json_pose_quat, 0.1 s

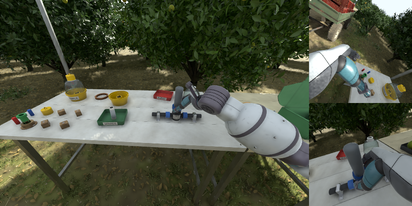R 795 -155 86, 38 56 -74, 82 -57 0, 60, tips 22 18 153, 33 98 155, 9 99 154. L 550 590 297, 88 11 -46, 20 -97 14, 119, tips 21 14 152, 30 -130 154, 6 -130 154. Base. Head -1 30. Camera 271 -3 422, 86 -2 -51, -3 -100 0
{"right": {"position": [0.795, -0.155, 0.086], "rotation": [0.169, -0.825, -0.434, -0.322], "gripper": 0.060, "thumb": [0.022, 0.018, 0.153], "index": [0.033, 0.098, 0.155], "middle": [0.009, 0.099, 0.154]}, "left": {"position": [0.550, 0.590, 0.297], "rotation": [0.009, 0.844, 0.122, 0.522], "gripper": 0.119, "thumb": [0.021, 0.014, 0.152], "index": [0.030, -0.130, 0.154], "middle": [0.006, -0.130, 0.154]}, "base": [0.000, 0.000, 0.000], "head": [-0.025, 0.530]}

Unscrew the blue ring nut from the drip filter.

{"right": {"position": [0.795, -0.154, 0.087], "rotation": [0.139, -0.857, -0.367, -0.335], "gripper": 0.044, "thumb": [0.022, 0.026, 0.153], "index": [0.033, 0.091, 0.155], "middle": [0.009, 0.092, 0.154]}, "left": {"position": [0.550, 0.591, 0.296]}, "head": [-0.022, 0.529]}
